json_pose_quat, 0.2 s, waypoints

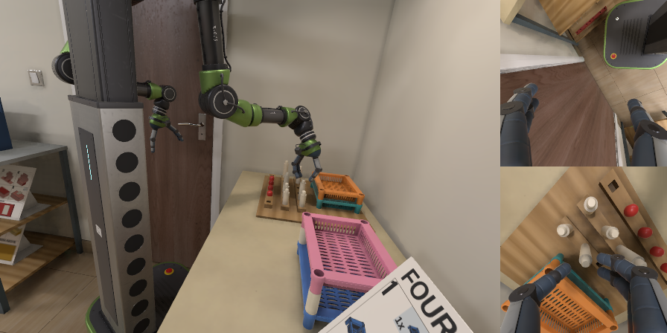R 437 -423 130, -1 0 -100, 6 100 0, 37, tips 0 -27 145, 12 27 146, -12 27 147. L 208 207 164, 29 -3 -96, -95 9 -29, 126, tips 0 75 145, 12 -74 147, -12 -74 147. Base. Camera -393 -796 437, 75 59 -31, 64 -76 8
{"right": {"position": [0.437, -0.423, 0.130], "rotation": [0.004, -0.031, -1.000, 0.002], "gripper": 0.037, "thumb": [0.000, -0.027, 0.145], "index": [0.012, 0.027, 0.146], "middle": [-0.012, 0.027, 0.147]}, "left": {"position": [0.208, 0.207, 0.164], "rotation": [0.098, -0.664, 0.733, -0.110], "gripper": 0.126, "thumb": [0.000, 0.075, 0.145], "index": [0.012, -0.074, 0.147], "middle": [-0.012, -0.074, 0.147]}, "base": [0.000, 0.000, 0.000]}

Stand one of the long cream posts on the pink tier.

{"right": {"position": [0.437, -0.424, 0.099], "rotation": [-0.001, -0.030, -1.000, 0.002], "gripper": 0.030, "thumb": [0.000, -0.021, 0.144], "index": [0.012, 0.022, 0.145], "middle": [-0.012, 0.022, 0.145]}}
